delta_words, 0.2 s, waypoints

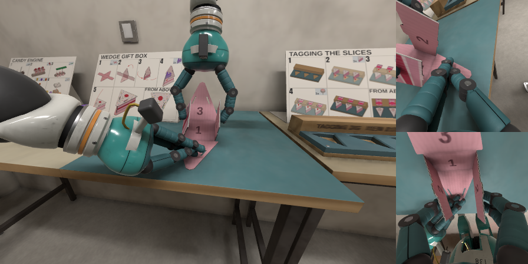R 11 70 281, -2 100 -10, 99 1 -13, 70, tips 0 -46 146, 12 41 147, -12 42 147. L -12 145 216, 75 52 39, 9 51 -86, 0, tips 0 -25 141, 12 -25 158, -12 -25 158. Base. Head -12 22. Camera 158, 0 37 93, 100 0 0

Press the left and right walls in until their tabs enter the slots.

R left 3 away 1 tipnear 1 cw 1 close 8t500503500i500495500m500495500 L down 5 away 1 tipnear 1t500491494i500508498m500514498 B500500500 E500500
